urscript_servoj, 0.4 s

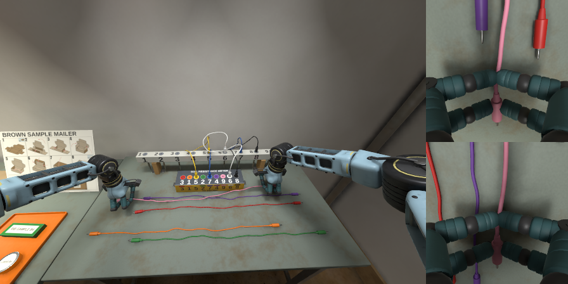R joints 95 41 -122 76 -76 62 -154, 548 -271 820, 0 4 -100, 100 7 1, 0, tips 19 -5 108, 19 7 108, -19 11 107, -19 -11 107. L joints 93 59 -116 86 -85 66 -151, 501 353 820, 0 -4 -100, -100 -8 0, 0, tips 19 6 108, 19 -7 108, -19 -11 107, -19 11 107. Torso joints 676. Base. Camera 142 -2 1392, 81 -3 -59, -3 -100 0
servoj([1.6631, 0.7167, -2.1231, 1.3208, -1.3266, 1.0881, -2.6903]) # right
rq_move(255) # right
set_thumb([0.019, -0.005, 0.108]) # right
set_index([0.019, 0.007, 0.108]) # right
set_middle([-0.019, 0.011, 0.107]) # right
set_ring([-0.019, -0.011, 0.107]) # right
servoj([1.6186, 1.0317, -2.0189, 1.5006, -1.4761, 1.1439, -2.6283]) # left
rq_move(255) # left
set_thumb([0.019, 0.006, 0.108]) # left
set_index([0.019, -0.007, 0.108]) # left
set_middle([-0.019, -0.011, 0.107]) # left
set_ring([-0.019, 0.011, 0.107]) # left
set_torso([0.676])
set_base([0.000, 0.000, 0.0000])

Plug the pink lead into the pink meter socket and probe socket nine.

servoj([1.6956, 0.7281, -2.1123, 1.3429, -1.3216, 1.1241, -2.6823]) # right
set_thumb([0.019, 0.003, 0.102]) # right
set_index([0.019, -0.005, 0.098]) # right
set_middle([-0.019, 0.000, 0.099]) # right
set_ring([-0.019, 0.000, 0.099]) # right
servoj([1.6556, 1.0434, -2.0152, 1.5220, -1.4663, 1.1827, -2.6223]) # left
set_thumb([0.019, -0.002, 0.102]) # left
set_index([0.019, 0.006, 0.098]) # left
set_middle([-0.019, 0.000, 0.099]) # left
set_ring([-0.019, 0.000, 0.099]) # left
set_base([0.000, 0.000, -0.0001])
